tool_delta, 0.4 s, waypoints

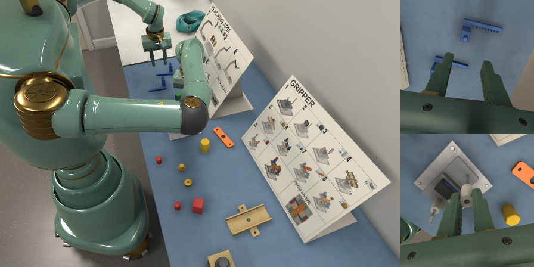R -31 724 753, 0 100 0, 98 0 -20, 15. L -169 722 985, -1 100 1, -97 0 -22, 38. Base. Camera 847, 0 77 64, 100 0 0

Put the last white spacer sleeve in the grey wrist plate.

R500500546500500500493 L500500500 B500500500
